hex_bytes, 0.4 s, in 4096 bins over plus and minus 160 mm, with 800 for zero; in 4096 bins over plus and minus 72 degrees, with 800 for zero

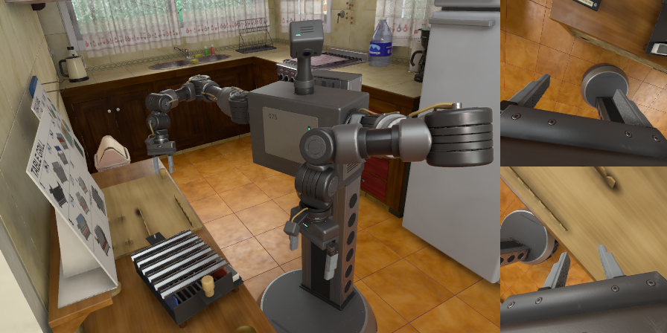R -419 666 1323, 1 94 -33, -100 3 5, 49. L 97 580 639, -7 100 -1, -56 -3 83, 110. Base. Camera 785, -4 45 89, 100 8 0

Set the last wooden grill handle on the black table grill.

3909C372F7FB7FC7FD8D2800800800800800800000800800800
